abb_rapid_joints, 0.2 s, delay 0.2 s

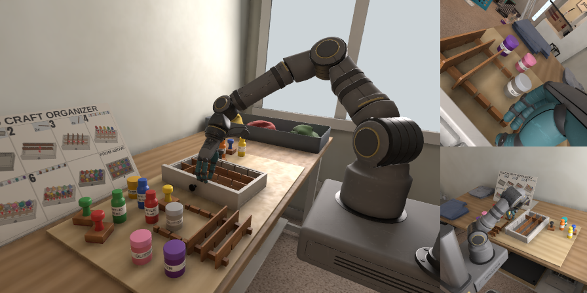R joints 43 45 51 100 5 48 -95, 472 79 94, 1 0 -100, 2 100 0, 16, tips 13 25 105, 18 54 105, 4 53 105. Torso joints 506. Base. Camera 100 642 421, 48 -81 -32, -85 -52 4
MoveAbsJ [43.1,45.2,50.8,99.8,4.6,48.1,-94.5], vmax, fine, tool0;
g_MoveTo 15.6;
Set_thumb [12.6,25.4,104.6];
Set_index [17.7,54.1,105.3];
Set_middle [3.8,53.2,104.8];
Set_torso [506.2];
Set_base [0.0,0.0,0.0];

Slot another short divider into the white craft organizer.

MoveAbsJ [38.2,48.5,52.7,97.3,-0.9,58.4,-103.8], vmax, fine, tool0;
g_MoveTo 15.7;
Set_thumb [12.7,25.4,104.6];
Set_index [17.7,53.9,105.2];
Set_middle [3.8,53.3,104.8];
